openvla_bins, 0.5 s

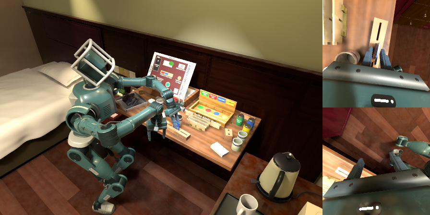R -26 174 1204, 0 82 57, -97 13 -19, 74. L 103 106 1382, 29 91 29, -69 41 -60, 22. Base. Camera 1239, 0 -82 -57

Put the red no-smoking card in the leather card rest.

128 128 128 128 128 128 172 123 93 115 128 127 128 51 128 128 128
